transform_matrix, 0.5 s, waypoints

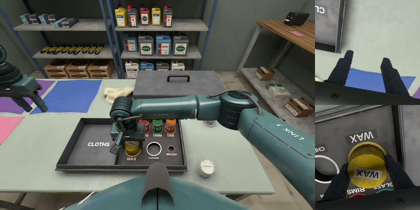R 374 99 49, 0 0 -100, 1 100 0, 58. L 446 439 187, 0 1 -100, 2 100 1, 48. Base. Head 0 45. Camera 111 0 539, 71 0 -71, 0 -100 0
right matrix: -1.000 0.006 0.003 0.374 0.006 1.000 -0.001 0.099 -0.003 -0.001 -1.000 0.049; gripper: 0.058
left matrix: -1.000 0.016 -0.004 0.446 0.016 1.000 0.008 0.439 0.004 0.008 -1.000 0.187; gripper: 0.048
base: 0.000 0.000 0.000
head: 0.000 0.786

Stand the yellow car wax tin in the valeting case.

right matrix: -1.000 0.006 0.003 0.374 0.006 1.000 0.008 0.099 -0.003 0.008 -1.000 0.044; gripper: 0.068
head: -0.001 0.784
